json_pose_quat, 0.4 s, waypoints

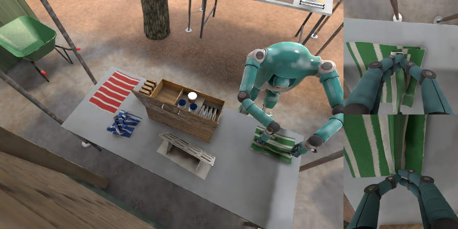R 589 -59 70, 1 0 -100, 99 -15 1, 0, tips 0 -7 145, 12 3 146, -12 3 146. L 617 185 70, 1 -1 -100, 99 -15 1, 0, tips 0 7 146, 12 -2 146, -12 -6 148. Base. Camera 1248 -518 1382, -46 -17 -87, -29 96 -3
{"right": {"position": [0.589, -0.059, 0.070], "rotation": [0.004, 0.757, 0.653, 0.001], "gripper": 0.000, "thumb": [0.000, -0.007, 0.145], "index": [0.012, 0.003, 0.146], "middle": [-0.012, 0.003, 0.146]}, "left": {"position": [0.617, 0.185, 0.070], "rotation": [0.006, 0.758, 0.652, 0.000], "gripper": 0.000, "thumb": [0.000, 0.007, 0.146], "index": [0.012, -0.002, 0.146], "middle": [-0.012, -0.006, 0.148]}, "base": [0.000, 0.000, 0.000]}

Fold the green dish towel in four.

{"right": {"position": [0.590, -0.059, 0.068], "rotation": [0.003, 0.757, 0.654, 0.000], "thumb": [0.000, 0.019, 0.128], "index": [0.012, -0.017, 0.134], "middle": [-0.012, -0.018, 0.134]}, "left": {"position": [0.619, 0.187, 0.069], "rotation": [0.004, 0.758, 0.652, 0.000], "thumb": [0.000, -0.023, 0.126], "index": [0.012, 0.017, 0.134], "middle": [-0.012, 0.020, 0.133]}, "base": [-0.039, 0.005, 0.000]}
